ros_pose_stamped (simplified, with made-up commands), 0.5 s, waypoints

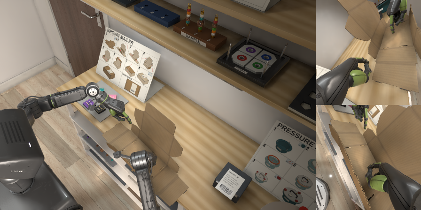R 405 -62 824, -17 -9 -98, 85 48 -19, 0, tips 33 78 95, 29 109 122, 5 41 64, -10 38 59, -22 37 54. L 514 239 822, -2 -12 -99, -60 79 -8, 0, tips 33 -78 95, 29 -110 122, 5 -40 64, -10 -38 59, -22 -38 55. Base. Camera 73 -474 1876, 47 46 -75, 70 -72 0
right_pose: {position: {x: 0.4051, y: -0.0618, z: 0.8240}, orientation: {x: -0.502, y: -0.860, z: 0.082, w: 0.051}}
right_gripper: {position: 0.0000}
right_thumb: {thumb_x: 0.0328, thumb_y: 0.0781, thumb_z: 0.0948}
right_index: {index_x: 0.0288, index_y: 0.1090, index_z: 0.1222}
right_middle: {middle_x: 0.0052, middle_y: 0.0406, middle_z: 0.0639}
right_ring: {ring_x: -0.0097, ring_y: 0.0376, ring_z: 0.0587}
right_little: {little_x: -0.0221, little_y: 0.0373, little_z: 0.0545}
left_pose: {position: {x: 0.5143, y: 0.2387, z: 0.8216}, orientation: {x: 0.318, y: -0.946, z: 0.054, w: 0.029}}
left_gripper: {position: 0.0000}
left_thumb: {thumb_x: 0.0325, thumb_y: -0.0783, thumb_z: 0.0947}
left_index: {index_x: 0.0289, index_y: -0.1099, index_z: 0.1216}
left_middle: {middle_x: 0.0053, middle_y: -0.0402, middle_z: 0.0642}
left_ring: {ring_x: -0.0100, ring_y: -0.0378, ring_z: 0.0590}
left_little: {little_x: -0.0220, little_y: -0.0376, little_z: 0.0546}
base: {forward: 0.0000, left: 0.0000, turn_left: 0.000}

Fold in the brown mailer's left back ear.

right_pose: {position: {x: 0.4038, y: -0.0627, z: 0.8140}, orientation: {x: -0.498, y: -0.859, z: 0.104, w: 0.061}}
right_thumb: {thumb_x: 0.0329, thumb_y: 0.0784, thumb_z: 0.0951}
right_index: {index_x: 0.0313, index_y: 0.1173, index_z: 0.1181}
right_middle: {middle_x: 0.0052, middle_y: 0.0407, middle_z: 0.0638}
right_ring: {ring_x: -0.0097, ring_y: 0.0377, ring_z: 0.0586}
right_little: {little_x: -0.0219, little_y: 0.0373, little_z: 0.0544}
left_pose: {position: {x: 0.5149, y: 0.2039, z: 0.8084}, orientation: {x: 0.233, y: -0.969, z: 0.068, w: 0.035}}
left_thumb: {thumb_x: 0.0333, thumb_y: -0.0785, thumb_z: 0.0949}
left_middle: {middle_x: 0.0053, middle_y: -0.0402, middle_z: 0.0641}
left_ring: {ring_x: -0.0100, ring_y: -0.0370, ring_z: 0.0598}
left_little: {little_x: -0.0218, little_y: -0.0377, little_z: 0.0545}
